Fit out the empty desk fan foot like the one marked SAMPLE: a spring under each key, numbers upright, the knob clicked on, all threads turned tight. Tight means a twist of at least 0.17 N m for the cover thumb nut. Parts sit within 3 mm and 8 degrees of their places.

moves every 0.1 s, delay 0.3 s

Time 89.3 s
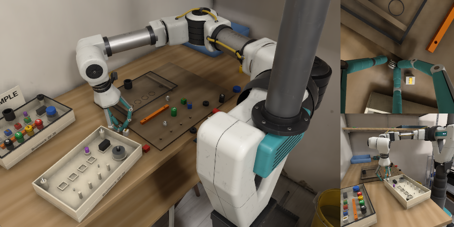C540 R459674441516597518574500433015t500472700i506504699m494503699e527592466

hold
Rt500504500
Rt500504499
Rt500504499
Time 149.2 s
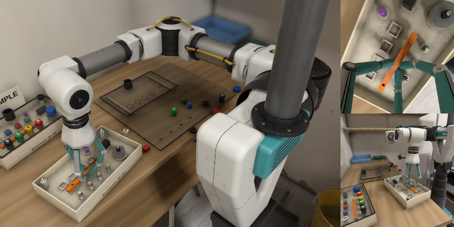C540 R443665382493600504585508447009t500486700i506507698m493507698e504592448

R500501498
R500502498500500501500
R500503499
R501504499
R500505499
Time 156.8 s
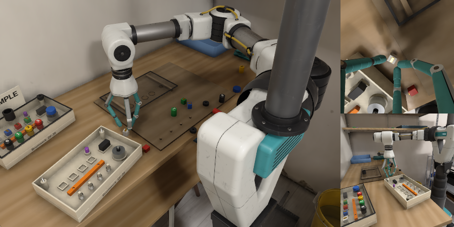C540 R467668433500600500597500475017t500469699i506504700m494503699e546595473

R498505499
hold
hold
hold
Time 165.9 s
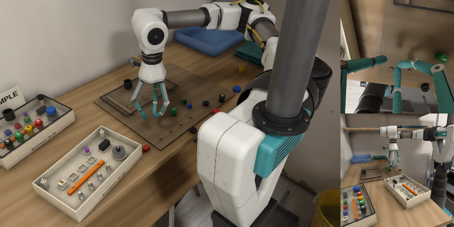C540 R493655440499600499593501537016t500471700i506504699m494504698e574589478

R553503551501514499500
R549504547501513500500
R544506542501512500500
R533510532501510500500
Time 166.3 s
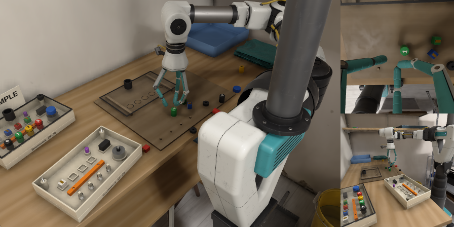C540 R511656457500600499598501522016t500471700i506504699m494504698e598589475

R523514522501508499500
R513511511
R506506505
R502501500
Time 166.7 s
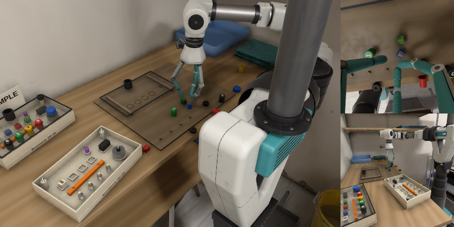C540 R523659468499600499600501510016t500471700i506504699m494504698e612590470

hold
hold
R499505499500499500500
R499511499500498500500
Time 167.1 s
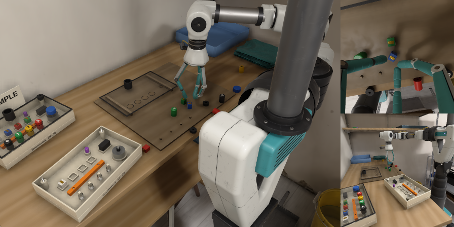C540 R525661470500600500600500508016t500471700i506504699m494504698e613590469

R499518500
R499520499
R500518499
R500514498
R499508498
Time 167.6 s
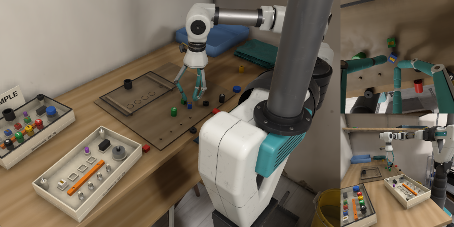C540 R524665470500600500600500509016t500471700i506504699m494504698e613591469

R498504498
hold
hold
hold
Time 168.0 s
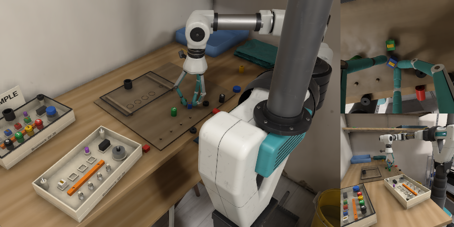C540 R524670470500600500600500509016t500471700i506504699m494504698e613592469

Rt500502501
hold
R500499499t500503500
Rt500504500
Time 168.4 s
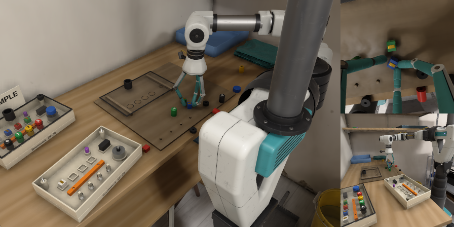C540 R524670470500600500600500509015t500472700i506504699m494504698e612592469

Rt500504500
Rt500504500
Rt500504500
Rt500505499
Rt500505499
Rt500506499
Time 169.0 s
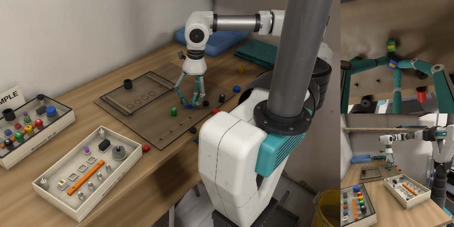C540 R524670470500600500600500509012t500478701i506504699m494504699e612592469

hold
Rt500506499
Ri500499500
hold
R499493498
R498483496500501500500
R490475489500502500500
R479472478500504500500e480492508
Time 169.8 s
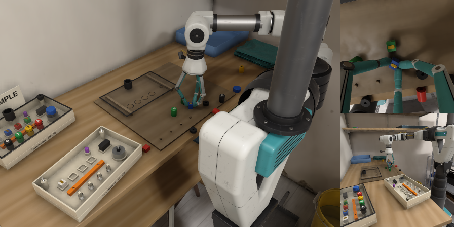C540 R524670470500600500600500509012t500480700i506506699m494506699e612592469

R467474466500506500500
R458478456500508500500
R452483450500509500500
R450487447500510500500
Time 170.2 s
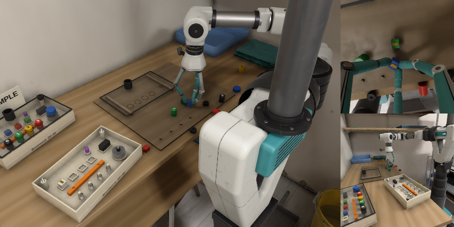C540 R520663466500600500600500507012t500481700i506506699m494506699e607590472

R449490446500510500500
R448492446500511500500e430497506
R448493445500511500500
R448494445500511500500
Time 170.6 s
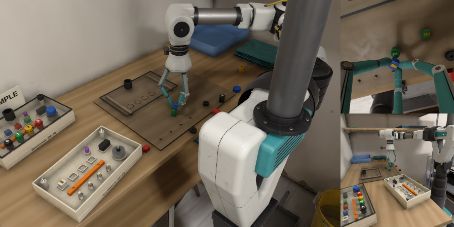C540 R505658452500600500600500497012t500481700i506506699m494506699e587590477

R449495445500511500500
R449497446500512501500
R449498446500512501500
R449498446500512501500
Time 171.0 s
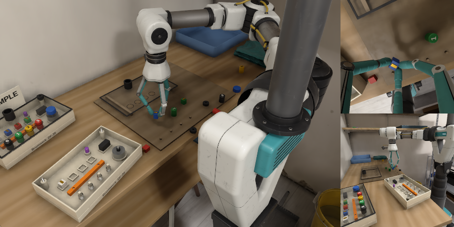C540 R488656435500600500599500485012t500481700i506506699m494506699e562589477

R448499446500512500500e432497474
R448499446500512500500
R448500445500511501500
R449502445500511501500
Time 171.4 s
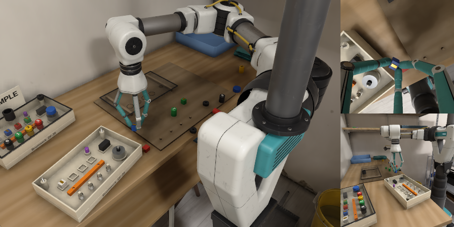C540 R471656419500600500596500472012t500481700i506506699m494506699e538588471

R449503446500510501500
R449504447500510501500
R452506449500509501500
R456507453500509501500
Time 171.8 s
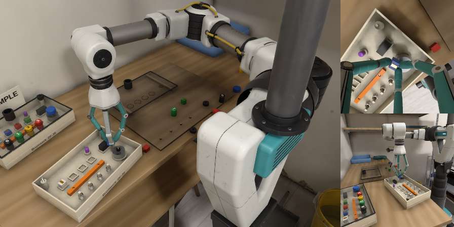C540 R454656402500600500592499460012t500481700i506506699m494506699e517588460

R465511461500508501500
R475515472500506501500
R485515483
R493510492
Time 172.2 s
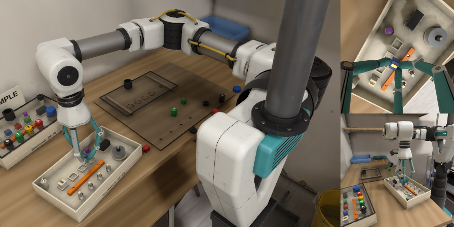C540 R438658387501600500587499451012t500481700i506506699m494506699e502589446

R497504497500501500500
hold
R500500499
hold
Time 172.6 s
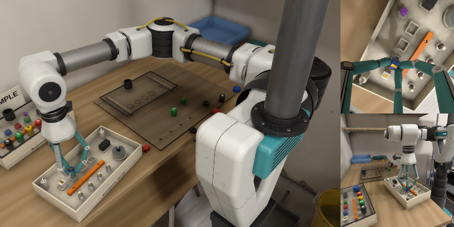C540 R433663381500600500585500447012t500481700i506506699m494506699e499591442

hold
hold
R501499499
hold
hold
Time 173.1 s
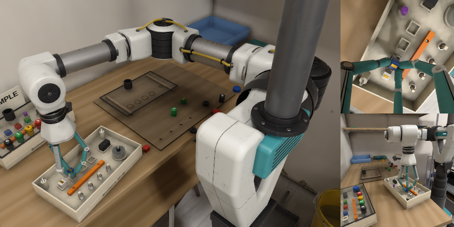C540 R433663382500600500585499447012t500481700i506506699m494506699e498591442

hold
R500500499501502500500
R500501500501503500500
R500502500
R500503499500502500500
R500504499
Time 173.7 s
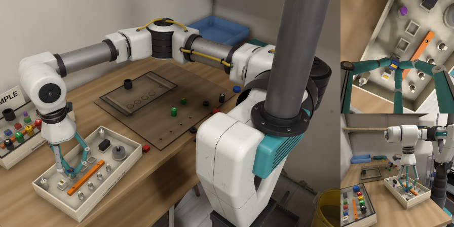C540 R433663382500600500584500446012t500481700i506506699m494506699e499591442

R500505499
R500505499
R500505499
R500505499
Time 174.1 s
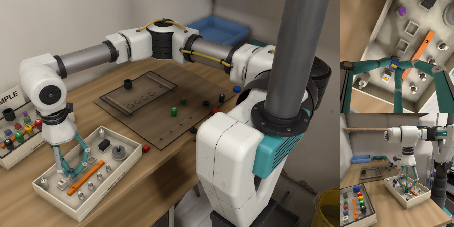C540 R433665382500600500583500444012t500481700i506506699m494506699e499592442

R500504499
hold
hold
hold
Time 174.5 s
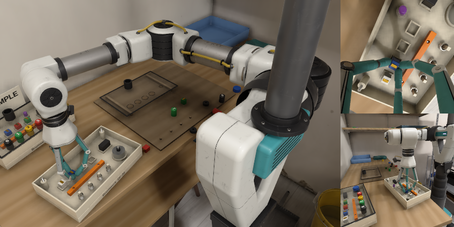C540 R433666382500600500583500444012t500481700i506506699m494506699e499593442

Rt500498499i500495500m500495500
hold
Rt500498499
Rt500497499i499496500m500495500
Rt500496500i499496500
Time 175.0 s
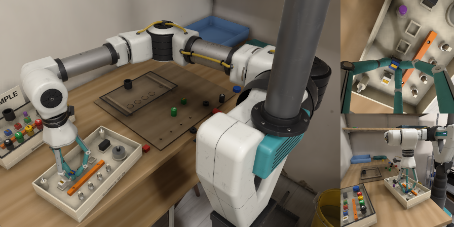C540 R433667382500600500583500444012t500479700i506505700m494505699e499593442

Rt500495501
hold
hold
hold
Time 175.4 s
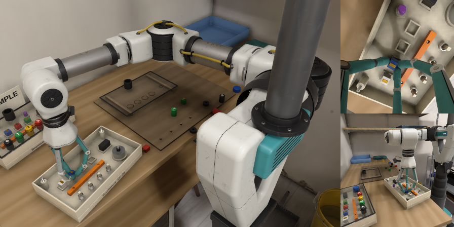C540 R433667382500600500583500444013t500474699i506503700m494503699e499593442

R501500498
R502500497
R503500497
R502497497t500496500i499502499m501502500
R502489498i499504499m501504501
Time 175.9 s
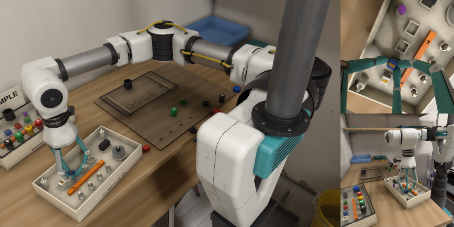C540 R434667382500600500583500444015t500472700i506502700m494502699e499593442

R504480500
R515476508i500501500m500501500
R527477516500501500500i500499500m501499499
R541482525500502500500t500501499
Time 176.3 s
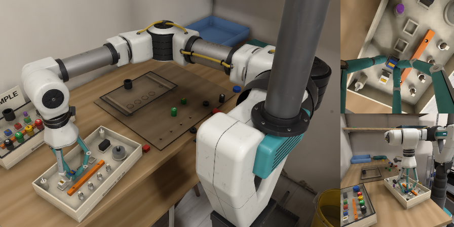C540 R434665381500600500583500444018t500468700i506504699m494504700e499592442

R550487532500503500500m500499500
R555491535500503500500m500499500
R557494536500503499500
R557497536500503499500
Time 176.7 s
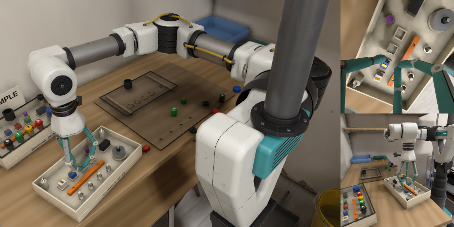C540 R443659387500600500582500443018t500469700i506504699m494504699e507589452

R557500535500503499500
R556503535500503499500
R554505534500503499500
R549507531501503499500
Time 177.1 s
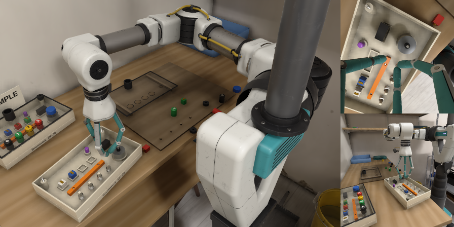C540 R461657398499600500580500441017t500469699i506504699m494503700e525589464

R543510526
R532514518501502499500
R521517511
R510514505
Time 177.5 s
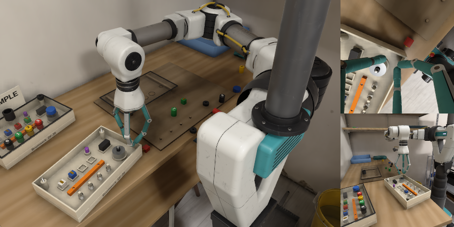C540 R478659409499600500578501438017t500469699i506504699m494503700e543590473

hold
R501502500
R501500499500500500500
hold
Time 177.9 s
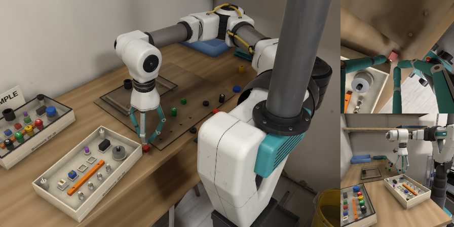C540 R485664413500600500577500437017t500469699i506504699m494503700e549593474

hold
R500503498500499500500
R500506498
R500510498500498500500
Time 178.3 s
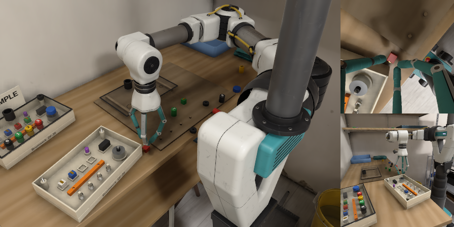C540 R485664414500600500577500437017t500469699i506504699m494503700e549593474

R500512499e504504501
R500514499
R500516499
R500516499
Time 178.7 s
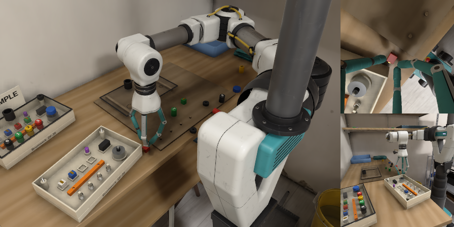C540 R485666413500600500578500438017t500469699i506504699m494503700e549594474

R500515499
R499511499
R498506499
hold
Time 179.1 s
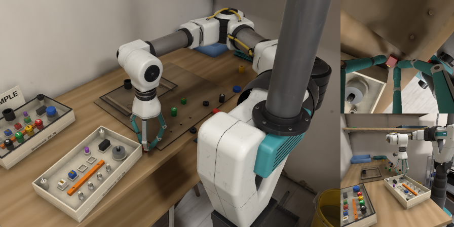C540 R485672414500600500579500438017t500469699i506504699m494503700e549596474

hold
hold
Rt500502501
R500499499
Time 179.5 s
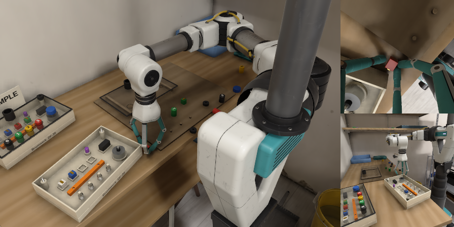C540 R485674414500600500579500438017t500469699i506504699m494503700e549597474

hold
Rt500503500
Rt500504500
hold
Rt500504500
Rt500504499i499499500
Rt500505499i499498500m501499500
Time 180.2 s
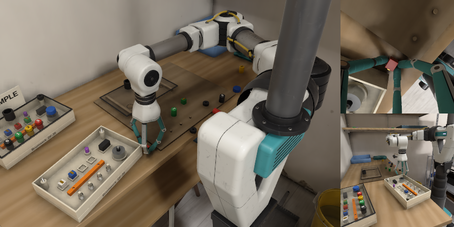C540 R485674414500600500579500438014t500474700i506504699m494503700e549597474

Rt500505499m502498500
Ri499497500
Rt500505499m502497499
hold
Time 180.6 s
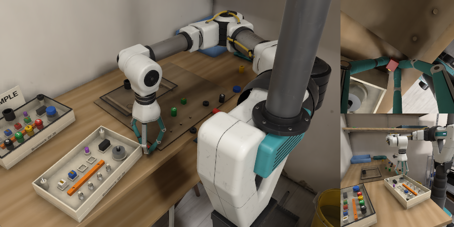C540 R485674414500600500579500438013t500476700i506504700m494504700e549597474

Ri498496499m500497499
R500495499
R500487499
R501480505
R504477514
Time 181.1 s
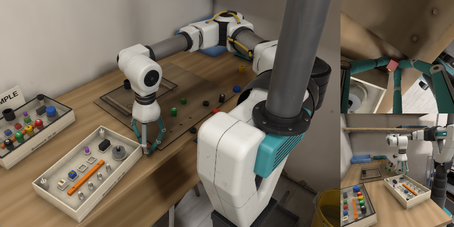C540 R485674414500600500579500438013t500476700i506504700m494504700e549597474

R507480527
R510486539
R511493545
R512499544
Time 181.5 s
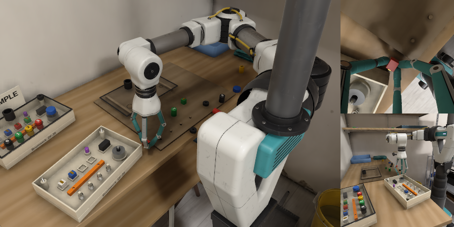C540 R486668417500600500579500438013t500476700i506504700m494504700e553594475

R510505536
R507511524
R504513513
R501512505
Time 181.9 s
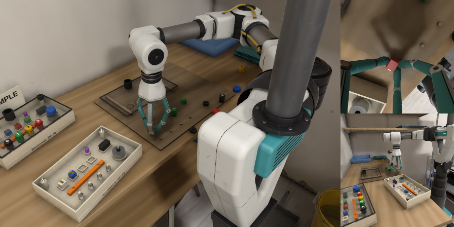C540 R490667432500600500579500438013t500476700i506504700m494504700e566593477

R500509501
R500506499
R500504498
hold
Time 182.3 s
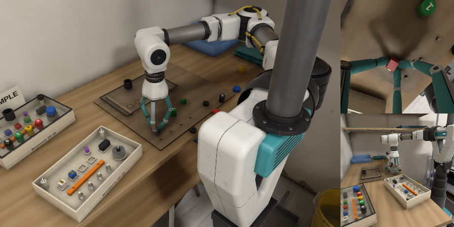C540 R491671435500600500579500438013t500476700i506504700m494504700e568595477

hold
hold
Rt500497500i500499500m501499500
Rt500498499i500499499m502499499
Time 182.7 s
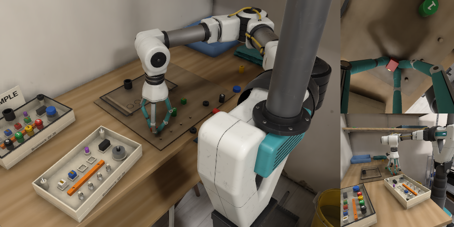C540 R491672435500600500579500438013t500476700i506504700m494504700e568596477

hold
Rt500498499m501499499
Rt500496500
Rt500495501m499500500
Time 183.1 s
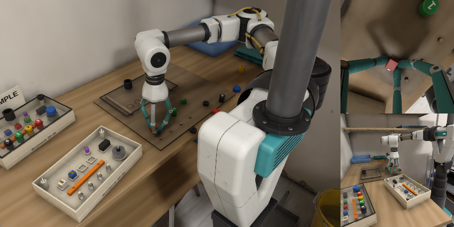C540 R491672435500600500579500438014t500474699i506503700m495503699e568596477

Rt500495501m500501500
Rt500498500
hold
Rt500501499
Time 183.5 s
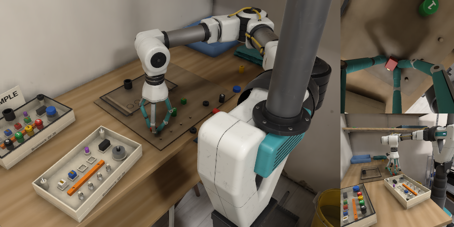C540 R491672435500600500579500438018t500468700i506503699m494503699e568596477

Rt500501500
hold
R500499499
hold
R501499498
R503498497e503497500
R503494496e505496501
R503486497e505492501
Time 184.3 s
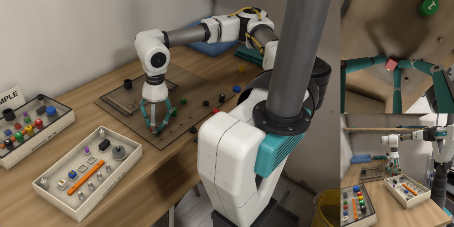C540 R491672435500600500579500438017t500469700i506503699m494503699e568596477

R502477497e504489501
R500468498
R500468498
R500478499
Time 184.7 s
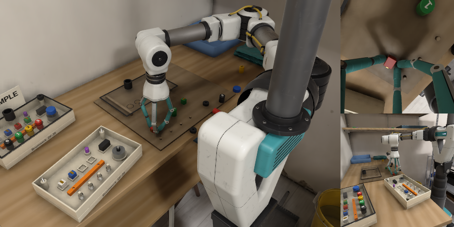C540 R492669435500600500579500438017t500469700i506503699m494503699e569594477

R500488499
R500496499
hold
hold
